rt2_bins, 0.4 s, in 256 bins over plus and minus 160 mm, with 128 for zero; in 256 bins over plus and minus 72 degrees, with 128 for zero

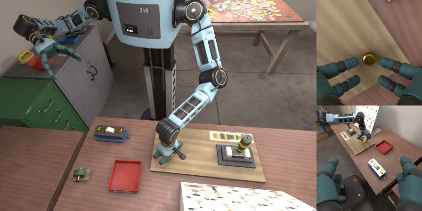R 388 -236 383, 24 80 -55, 92 -37 -12, 112, tips 19 -66 131, 19 66 131, -19 66 131, -19 -66 131. L 491 249 52, -1 0 -100, 89 -46 -1, 31, tips 19 24 109, 19 -24 109, -19 -23 109, -19 23 109. Base. Camera 784 346 775, -59 -26 -76, -34 94 -6

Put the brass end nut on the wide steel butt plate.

0 128 128 128 128 128 128 0 128 128 128 128 128 128 128 128 128 128 128 128 128 128 102 128 127 128 184 128 128 128 128 128 128 128 128 128 128 128 128 128 128 128
